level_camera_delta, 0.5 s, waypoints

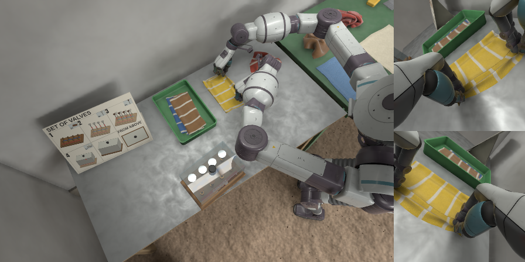R 72 1240 939, 0 100 0, -83 0 -56, 0, tips 20 47 154, 30 59 154, 6 61 154. L 171 1238 780, 1 100 0, 92 -1 38, 0, tips 20 -47 154, 28 -65 156, 5 -62 154. Base. Camera 1268, -6 91 42, 100 6 0

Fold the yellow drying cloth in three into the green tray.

R500478499500500500501t505533486i499482492m500492496 L500478500500500500501t505465485i501524490m501508495 B500500500
